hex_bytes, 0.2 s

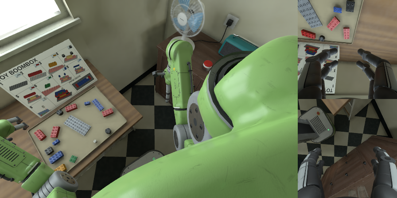R 103 618 390, -3 100 2, -10 -2 99, 126, tips 18 -74 147, 18 74 147, -18 74 147, -18 -74 147. L -603 617 159, -33 90 27, -66 -1 -75, 50, tips 18 33 147, 18 -33 147, -18 -33 147, -18 33 147. Base. Camera 1625, 0 89 46, 100 0 0

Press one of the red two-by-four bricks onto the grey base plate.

8008008008008008000008008008008008008008008008008008008007E58208177F37F87959AE800800800800800800800800800800800800800800800
